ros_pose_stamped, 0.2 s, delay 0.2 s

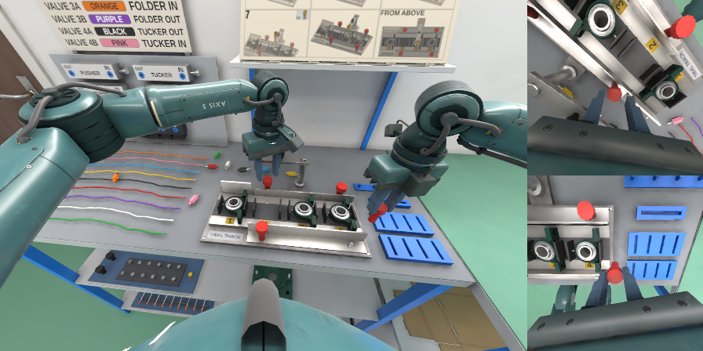R 366 -248 104, 0 0 -100, 13 -99 0, 26. L 489 -10 90, 0 0 -100, -41 91 0, 37. Base. Head 0 41. Camera 113 0 412, 75 0 -66, 0 -100 0
right_pose: {position: {x: 0.3661, y: -0.2481, z: 0.1045}, orientation: {x: -0.998, y: -0.066, z: 0.000, w: 0.001}}
right_gripper: {position: 0.0262}
left_pose: {position: {x: 0.4895, y: -0.0101, z: 0.0897}, orientation: {x: -0.210, y: 0.978, z: -0.001, w: 0.000}}
left_gripper: {position: 0.0367}
base: {forward: 0.0000, left: 0.0000, turn_left: 0.000}
head: {pan: 0.000, tilt: 0.720}

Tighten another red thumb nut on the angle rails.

right_pose: {position: {x: 0.3573, y: -0.2371, z: 0.1059}, orientation: {x: -0.988, y: -0.152, z: 0.000, w: 0.001}}
right_gripper: {position: 0.0002}
left_pose: {position: {x: 0.4894, y: -0.0101, z: 0.0896}, orientation: {x: -0.210, y: 0.978, z: -0.001, w: 0.000}}
base: {forward: 0.0000, left: 0.0002, turn_left: 0.000}
